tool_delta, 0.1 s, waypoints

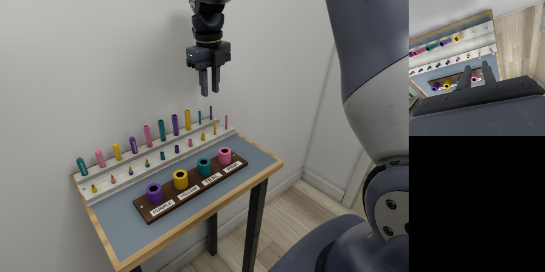R 7 288 640, 1 100 -1, 79 0 61, 27. Base. Camera 434, -2 57 82, 100 3 0

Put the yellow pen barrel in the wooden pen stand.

R556461544500501500500 B500500500
